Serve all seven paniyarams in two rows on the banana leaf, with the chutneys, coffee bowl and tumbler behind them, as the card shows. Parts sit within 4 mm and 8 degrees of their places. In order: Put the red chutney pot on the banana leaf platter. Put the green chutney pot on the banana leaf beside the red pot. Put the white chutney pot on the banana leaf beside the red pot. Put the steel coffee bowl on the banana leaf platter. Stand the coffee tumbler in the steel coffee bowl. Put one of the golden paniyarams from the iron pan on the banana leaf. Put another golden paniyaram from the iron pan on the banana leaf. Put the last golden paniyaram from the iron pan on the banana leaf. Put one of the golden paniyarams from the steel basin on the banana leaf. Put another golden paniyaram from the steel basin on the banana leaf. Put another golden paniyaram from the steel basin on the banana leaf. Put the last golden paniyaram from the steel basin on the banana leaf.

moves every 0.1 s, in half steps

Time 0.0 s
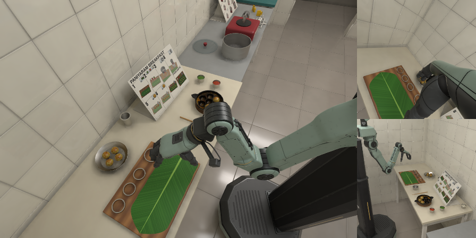C553 R489656317500600500400500502115t519487648i527625649m505626650r484626645e569669320

hold
Rm500498500
Ri497500500m500477498r500488501
Ri495500500m501448482r500451492
Ri493500499m502437455r502430465
Rm502455450r503442438
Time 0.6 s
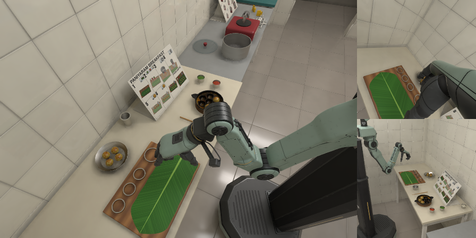C553 R489656317500600500400500502086t519487647i521622649m506562617r484561622e569669320

Rm502482466r503474446
hold
Rm500499493
Rm500499494
R500504500
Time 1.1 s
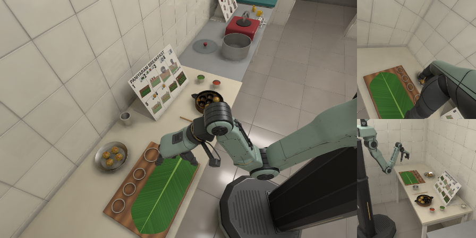C553 R489657317500600500400500502080t520487647i520621650m508552590r486548580e569669320

R500514500e500514500
R500526500e498528500
R500538500e498538500
R500546500e504544500
R500552500e508546500
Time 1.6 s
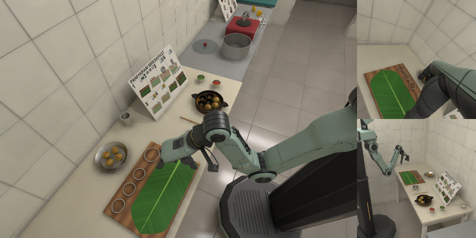C553 R489665317500600500400500502080t520487647i520621650m508552589r486548580e570677320

R500546500e506544500
R500540500e502540500
R500540500e500540500
R500540500e500540500
R500540500e500540500
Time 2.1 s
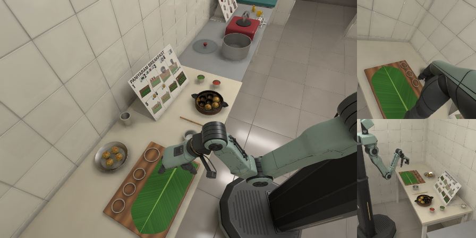C553 R489678317500600500400500502080t520487647i520621650m508552589r486548580e571689319

R500538500e500540500
R500538500e498540500
R500540500e500540500
R500540500e500540500
R500538500e500540500
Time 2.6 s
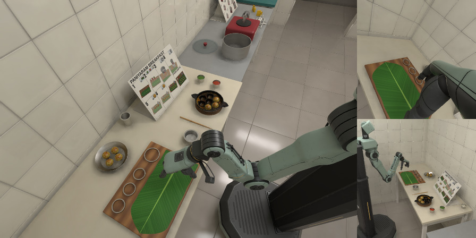C553 R489688317500600500400500502080t520487647i520621650m508552589r486548580e571700319

R502534500e496538500
R502526500e488534500
R500512500e490520500
hold
R500500500
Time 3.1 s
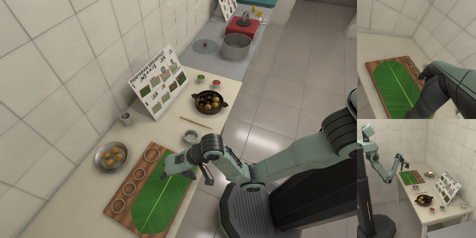C553 R489694317500600500400500502080t520487647i520621650m508552589r486548580e569707320

hold
hold
R500502502500504500500t500501500i499500500
R502502506500508500500t500504501i500497500
R506502514498512500500t500507501i500494500
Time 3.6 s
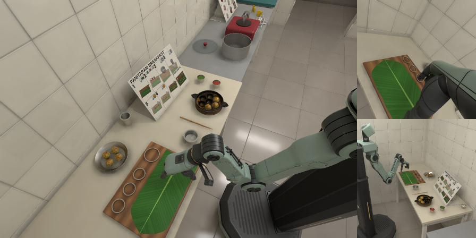C553 R489694318500600500400500506076t520490648i519618650m508552589r486548580e569707319

R511504528496518500500t500509501i500491500
R520506551492524502500t500510500i500490500
R530510569490528502500t500510500i500490500
R537512585490530504500t500510500i500496500
R541514597488530504500t500505500i500496500
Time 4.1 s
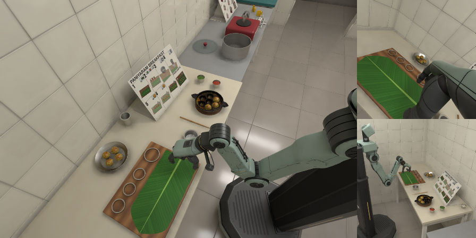C553 R496697335497600491405500530054t520505649i520605650m508552589r486548580e576709325

R541514601488528504500t500505500i500497500
R541514599488528506500t500504500i500497500
R543514597488526506500i500497500r500501499
R543514599490526506500t500512500i501488500m500500497r500501497
R543514599490526508500t499500500i500499500m500501500r501500500
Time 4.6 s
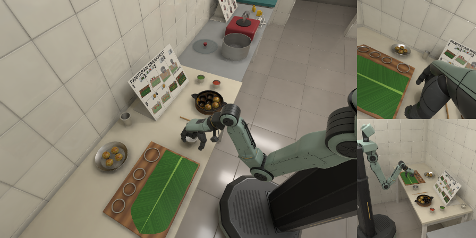C553 R508700363487597480416500554040t520515649i520595650m508552588r486549578e588712333

R541514599490524508500t500498500i500503500m500500501r500500501
R543516597490524508500m500500502
R543516597492524508500
R543516597492524508500
R543514597492524510500
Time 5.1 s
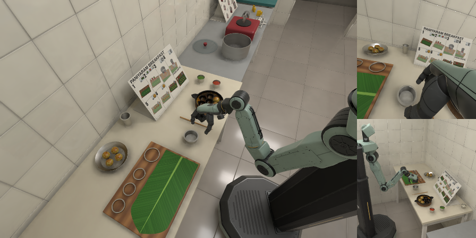C553 R518704390474593474430500571047t520510649i520601650m508552590r486549580e596713339

R543514599492524512500
R543516597492524510500
R541516595494524510500
R541516595494524512500
R543516597496524512500
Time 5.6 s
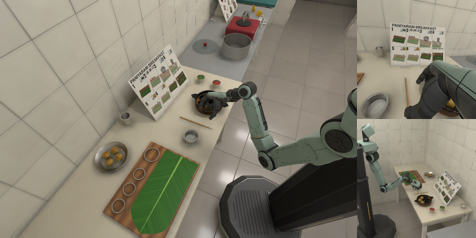C553 R528708415460588473446501584047t520510649i520601650m508552590r486549580e601712346

R543514597496524512500
R543516595496526512500
R543516595496526512500
R541516595498524512500
R541516595498524512500
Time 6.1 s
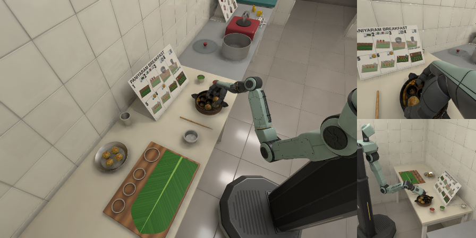C553 R541712445443580480468500595047t520510649i520601650m508552590r486549580e604710354

R541516595498526514500
R541518593498528514500
R541518593500528512500
R541518593502528512500
R539518593502530514500
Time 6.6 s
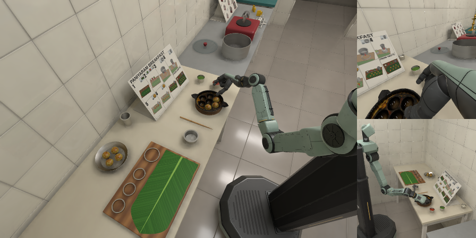C553 R552717472429570494493501600047t520510649i520601650m508552590r486549580e608706363

R539518593502530514500
R537520587502532512500
R531520577504534510500
R522516557504530508500
R513512536504524504500
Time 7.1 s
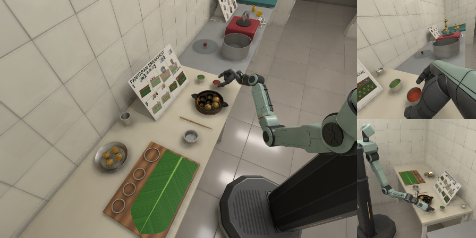C553 R561721494423562515520501598047t520510649i520601650m508552590r486549580e609702370

R505510518502518502500
R500506506502512500500
R496502500502508498500
hold
R498500500500500500500
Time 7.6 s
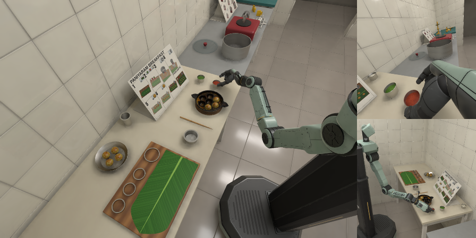C553 R561722496425562522528500596047t520510649i520601650m508552590r486549580e608703368

hold
hold
R496506500
R492514502
R488524504
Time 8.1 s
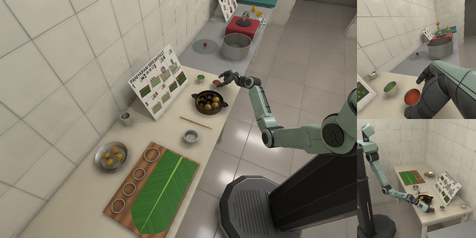C553 R560725496424562522527500596047t520510649i520601650m508552590r486549580e608703369

R488526504
R488526504
R488522504
R490516502
R494510500
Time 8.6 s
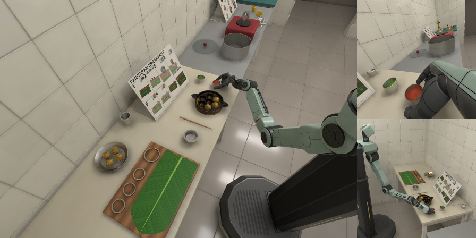C553 R557731497424562522527500596047t520510649i520601650m508552590r486549580e607703369

R496504500
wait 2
Rt500502500i500499500
Rt500506500i500496500
Rt500509500i500492500
Rt500511500i500490500
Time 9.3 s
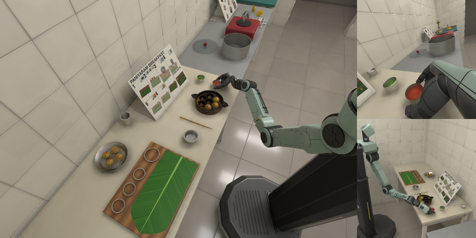C553 R556731497424562522527500596040t520515649i520597650m508552590r486549580e606703369

Rt500511500i500489500
Rt500510500i500493500
Rt500498500i500499500
Rt500502499i500494499m500500499r500500499
Rt500507498i501489498m500500496r500500496
Rt501512498i502487498
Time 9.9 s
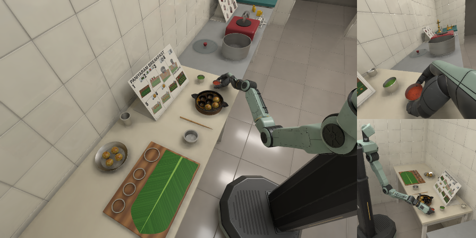C553 R556731497424562522527500596029t520522649i520588650m508552588r486549578e606703369

Rt501512498m500500496r500500496
Rt501514498i501487498m500500496r500500497
Rm500500496r500500497
Rm500500496r500501497
Rm500500496r500501497
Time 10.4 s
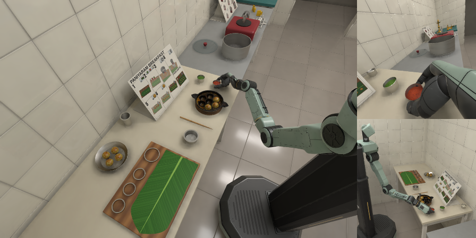C553 R556731497424562522527500596028t520522649i519588650m508552581r486549573e606703369

R500498500
R502490500m500500497r500501497
R500476498
R494462492500498500500m500501498r500501497
R487454482498496500500
